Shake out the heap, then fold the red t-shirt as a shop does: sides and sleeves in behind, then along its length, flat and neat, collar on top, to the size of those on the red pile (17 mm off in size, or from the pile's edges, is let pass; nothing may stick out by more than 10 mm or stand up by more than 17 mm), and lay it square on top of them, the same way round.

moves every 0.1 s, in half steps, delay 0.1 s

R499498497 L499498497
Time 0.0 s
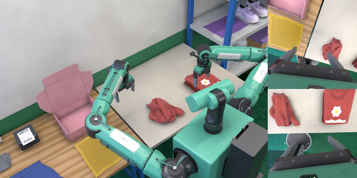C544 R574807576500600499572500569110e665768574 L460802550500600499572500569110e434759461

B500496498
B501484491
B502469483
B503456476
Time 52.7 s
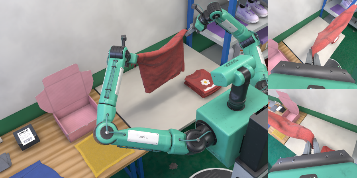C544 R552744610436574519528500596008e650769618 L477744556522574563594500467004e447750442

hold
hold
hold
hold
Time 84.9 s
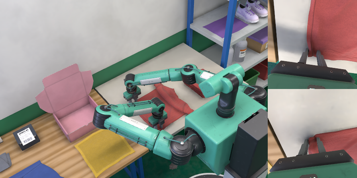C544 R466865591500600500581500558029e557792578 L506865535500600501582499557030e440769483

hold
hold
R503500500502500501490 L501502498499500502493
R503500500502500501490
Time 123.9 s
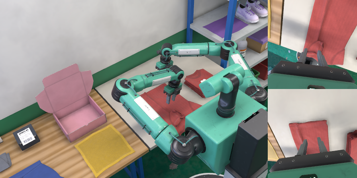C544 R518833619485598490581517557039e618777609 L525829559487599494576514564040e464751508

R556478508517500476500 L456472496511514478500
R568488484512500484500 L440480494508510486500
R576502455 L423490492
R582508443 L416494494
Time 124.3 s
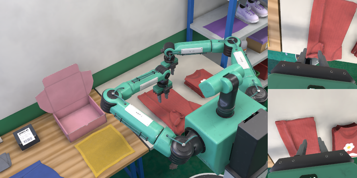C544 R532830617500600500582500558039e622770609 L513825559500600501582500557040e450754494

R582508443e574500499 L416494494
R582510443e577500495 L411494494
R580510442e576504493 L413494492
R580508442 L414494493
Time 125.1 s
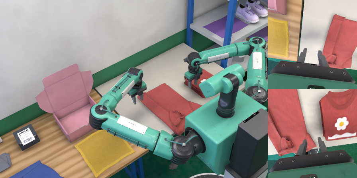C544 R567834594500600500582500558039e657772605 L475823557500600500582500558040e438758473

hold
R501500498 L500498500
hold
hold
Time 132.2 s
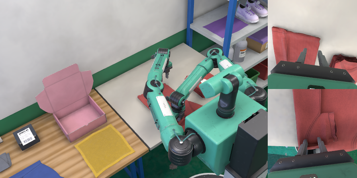C544 R534863543500600500568500573036e599787605 L521842625500600500582500558040e502779534

hold
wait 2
R498498496
hold
hold
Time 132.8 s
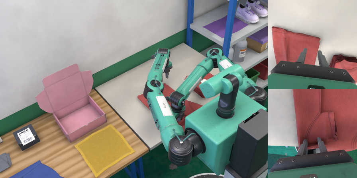C544 R534863542500600500568500573036e599787605 L521842625500600500582500557040e502779534

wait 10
R506498492
R513500485
R517500483
R516500484
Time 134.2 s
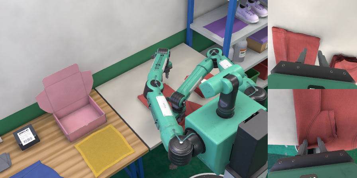C544 R536863541500600500568500573036e599787605 L521842625500600500582500558040e502779534

R516500484
R516500484
R518498486
R518498486
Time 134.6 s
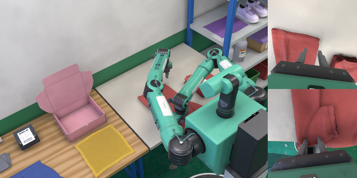C544 R540863538500600500568500573036e600787605 L521842625500600500582500558040e502779534

R517500483
R517500483
R516500484
R515496486
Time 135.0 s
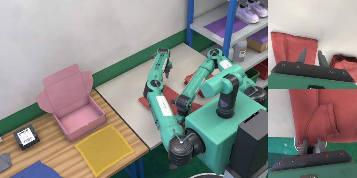C544 R543863535500600500568500573036e600788605 L521842625500600500582500558040e502779534

R516482492
R517468497
R519460501
R519458501
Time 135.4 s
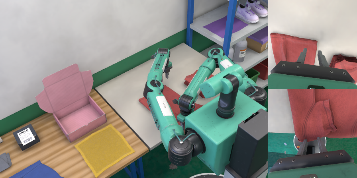C544 R547860534500600500568500573036e601786606 L521842625500600500582500557040e502779534

R517460500
R517464500
R510476500
hold
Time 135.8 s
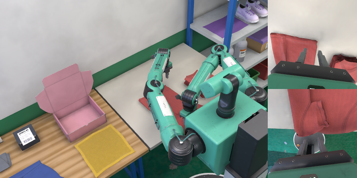C544 R551851534500600500568500573036e606781607 L521842625500600500582500557040e502779534

R500498497
hold
hold
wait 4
R514486529502498501500
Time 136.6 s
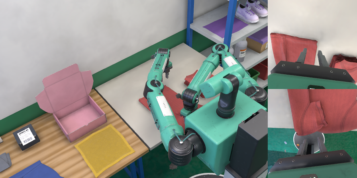C544 R551850535500600500568500573036e606780607 L521842625500600500582500557040e502779534

R528472564502496501503e590474515
R536466577500496500500
R536468577500496500500
R532468576501494498500
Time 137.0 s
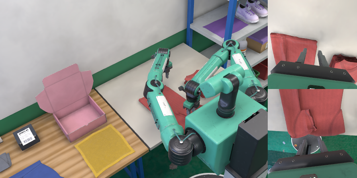C544 R558844550499600500566501575039e628775609 L521842625500600500582500557040e502779534

R529470570
R519480543501498498500
hold
hold
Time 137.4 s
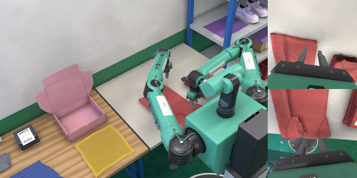C544 R562840560500600500564500577039e640774609 L521842625500600500582500558040e502779534

hold
B500499500
B500491500
B500477500
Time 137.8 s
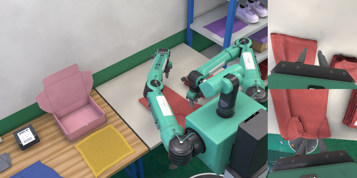C544 R562840560500600500564500577039e640774609 L521842626500600500582500557040e502779534

B500467500
B500470500
B500483500
hold
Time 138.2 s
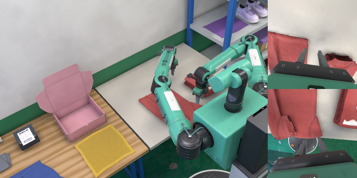C544 R573840568500600500564501577039e649774615 L532843633499600499582501557040e511779541

R488496489
hold
hold
hold
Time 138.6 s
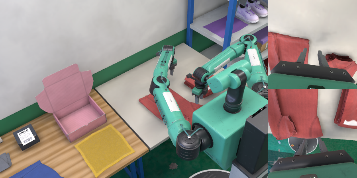C544 R571840567500600500564500577039e649774616 L530842632500600500582500558040e511779541

hold
hold
hold
hold
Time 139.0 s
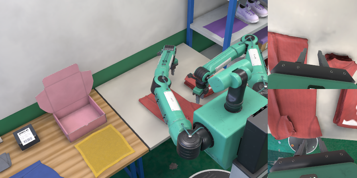C544 R572840567500600500564500577039e650774616 L531842633500600500582500558040e512779541

R513522509500494500500 L495520489500498500500
R527548521500488500503 L488540482500496500500
R531558525500486500500 L484550481500496500500
R530556524500486500500 L484550481500496500500
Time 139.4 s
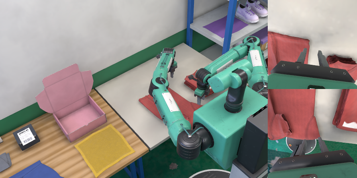C544 R577849571500600500559500581042e656779616 L529850630500600500581500559040e507782540

R530556524500486500500 L485548480500494500500
R528552522500488500500 L486544482
R517540514502492501500 L492536487
R505524503e501504498 L497522493500498500500
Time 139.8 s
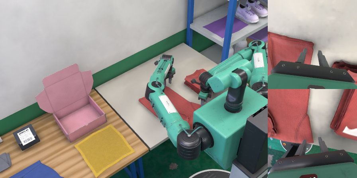C544 R582859576500600499552501586042e663784614 L526859628500600500579500562040e503786539

R500518497e493504503 L500516497e513508502
R498516499 L500516497
R500516497 L500516497
R500514497 L501516496
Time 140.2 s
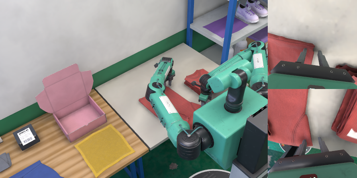C544 R582864576499600500551500586042e664786614 L526863627500600500578500562040e504788539

R500508497 L500508497
hold
hold
L500502497501500498500
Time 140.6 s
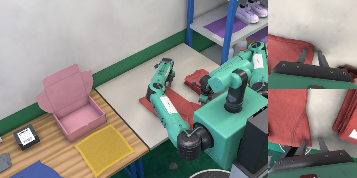C544 R582865576499600500551501586042e664787614 L526865627499600500578501562040e504789539

hold
hold
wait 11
R498504496501500498494 L499502494500500500496
R497504493501500498488 L497502493500500500490
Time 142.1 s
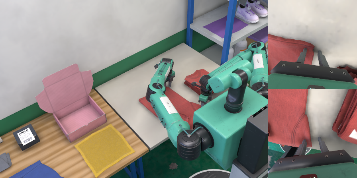C544 R582865576499600500551501586042e664787614 L526865627500600500578500562040e504789539

R497504493 L495502494
R497504493501500498494 L495502494501500498494
R497504493 L493502493
R497504493501500498494 L493502493500500497490
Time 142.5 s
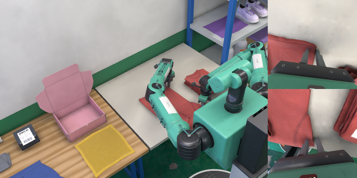C544 R581865575499600500551500586024e662787614 L525865627499600500578500562024e503789538

R497504490 L493502493498500499490
R499504492500500500494 L496502492500500500497
R499504492 L496502492
R497502493501500498494 L493502493500500500495
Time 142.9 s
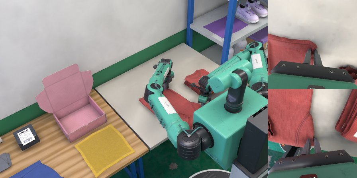C544 R581865574499600500551500586013e661787615 L524865626500600500578500562011e501789538

R497502490 L493502493
R496502492 L493502493
R496502492 L493502493
R497502490 L493502493
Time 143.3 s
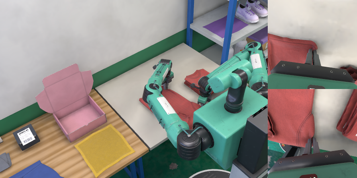C544 R580865573500600500551500586006e659787615 L523865625500600500578500562004e499788537

hold
hold
hold
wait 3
R498488496498506499500 L499494494
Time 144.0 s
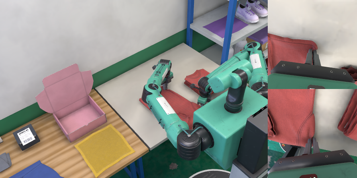C544 R580865572500600501551500586006e659787615 L523865625500600500578500562004e498788537

R497472493500512500500 L497486493
R494464491500512500500 L496480492500500500495
R493464490500512500500 L496478492501500498500
R489466487501512498500 L496480492502500497500
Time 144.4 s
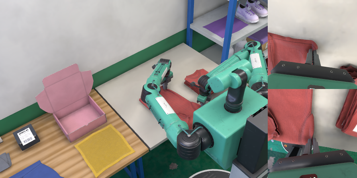C544 R579860571500600500556500583005e658786615 L522863624500600500578500562003e497787536

R486468485503512495500 L493482493505500493500
R482468485506512492500 L490484490507500490500
R479470481507514490500 L488484489509500487500
R476474478510514490500e431476505 L488486489510500485500e461496479
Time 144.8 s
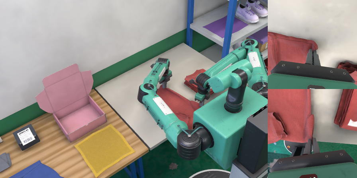C544 R576852569504600503565495576005e648781617 L520859623505600504578493562003e489785532

R475476480510512490500e428476501 L489486487510500485500
R475480477510512490500 L489488487509500487500
R473482476510512490500 L488490486509500487500
R470484476510512490500 L486490488510500485500
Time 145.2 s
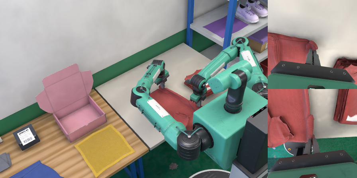C544 R571848565512599508570486570005e636777617 L518857621514598510577483561003e482784528

R470488474510512490500 L485492487510500485500
R468492472511512491500 L485494487510500485500
R470494474511512491500 L485496487509500487500
R471498475511512491500 L486496485509500487500
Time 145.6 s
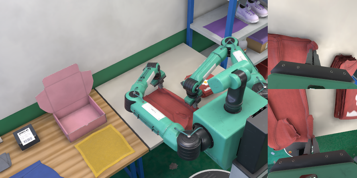C544 R564846560520597515575475562005e619774614 L515855619524595518575470559003e473787521

R470502476511512491500 L486498485510500485500
R471506475510512493500 L486500488510500485500e474518472
R473508476510512493500 L488502489510500485500
R473510479513512492500 L489504487509500487500
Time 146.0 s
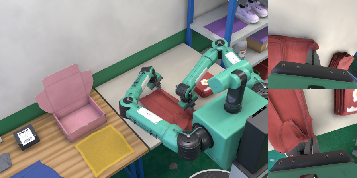C544 R558846555529594520578465552005e604774610 L512855616534591524571458557003e466790514

R475514480513512492500e439490469 L489506487509500487500
R478514479512512494500e439472462 L490504490509500487500
R481516482512510494500e445484464 L491506491509500487500
R484520484513510492500 L493506493510500485500
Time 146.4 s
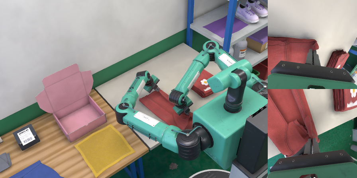C544 R552849551536590526580456541005e590771603 L509856614543585530566447553003e461795508

R486522488513512492500 L495508494510500485500
R488522489512512494500e458500470 L495510494509500487500
R493524490513510495500e457482464 L497510493509500487500
R496524492511510498500e468490472 L499508494509500491500
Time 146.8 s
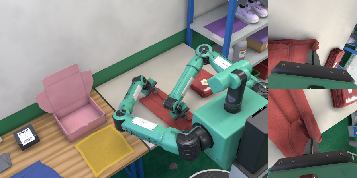C544 R549854548544584531580447530005e580771596 L508859613552578536560437549003e458802503

R499524494507510500500 L501510496
R500514500503506502500 L502504501
hold
hold
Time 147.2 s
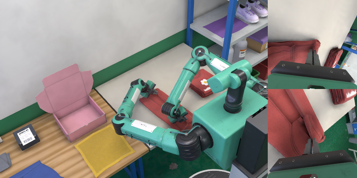C544 R548859547547582533581445522005e575771592 L507861612555574539558433547003e458805500

hold
hold
hold
R504500501 L503498500
L503498502
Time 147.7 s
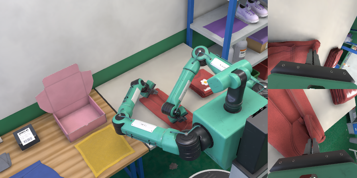C544 R548859547546582533581445522005e575771592 L507861612554574539558433547003e458805501

R504498501
hold
hold
hold
R506496499500500500504 L504496501500500500510
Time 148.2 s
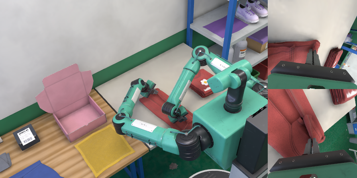C544 R548859547546582533581445522005e575771592 L507861613554574539558433547003e458805501

R509494501500500500513 L508492503500500500516
R510494503 L509490504
R510494503500500500510 L509490504500500500509
R512492501 L508492503
